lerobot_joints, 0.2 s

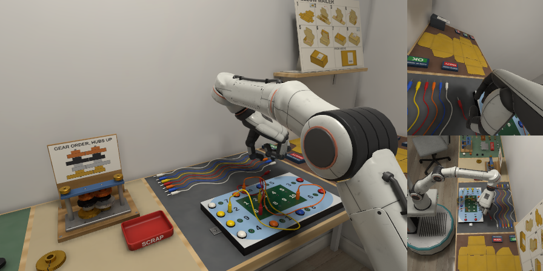R joints 9 35 55 -79 123 72, 669 -237 66, 9 -6 -99, -56 -83 0, 8, tips 25 45 155, 25 88 157, 8 62 105, -14 57 94, -30 56 85. Torso joints 296. Base. Camera 91 312 419, 84 -45 -31, -48 -88 -3
{"j1.pos": 8.7, "j2.pos": 35.5, "j3.pos": 55.5, "j4.pos": -79.1, "j5.pos": 123.3, "j6.pos": 71.6, "grip.pos": 6, "thumb_x.pos": 24.6, "thumb_y.pos": 45.4, "thumb_z.pos": 155.0, "index_x.pos": 25.1, "index_y.pos": 88.5, "index_z.pos": 156.8, "middle_x.pos": 8.5, "middle_y.pos": 61.9, "middle_z.pos": 105.2, "ring_x.pos": -14.0, "ring_y.pos": 57.0, "ring_z.pos": 93.6, "little_x.pos": -30.1, "little_y.pos": 55.7, "little_z.pos": 84.7, "t1.pos": 296.0, "forward.pos": 0.0, "left.pos": 0.0, "turn_left.pos": 0.0}

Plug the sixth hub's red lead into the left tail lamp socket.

{"j1.pos": 8.5, "j2.pos": 35.9, "j3.pos": 57.9, "j4.pos": -77.5, "j5.pos": 120.9, "j6.pos": 82.7, "grip.pos": 6, "thumb_x.pos": 24.7, "thumb_y.pos": 45.3, "thumb_z.pos": 155.0, "index_x.pos": 25.0, "index_y.pos": 88.4, "index_z.pos": 156.7, "middle_x.pos": 8.3, "middle_y.pos": 61.9, "middle_z.pos": 105.4, "ring_x.pos": -14.0, "ring_y.pos": 57.0, "ring_z.pos": 93.5, "little_x.pos": -29.7, "little_y.pos": 55.7, "little_z.pos": 84.9, "t1.pos": 295.9, "forward.pos": -0.2, "left.pos": -0.1, "turn_left.pos": 0.0}
